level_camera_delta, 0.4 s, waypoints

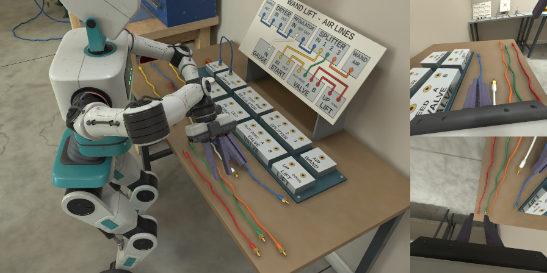R 55 815 751, 28 82 -49, 87 0 49, 30. L 139 951 935, 58 51 -64, -74 0 -67, 5. Base. Camera 1783, 0 67 75, 100 0 0

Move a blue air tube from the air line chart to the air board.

R500500500 L501515496500500500495 B500500500
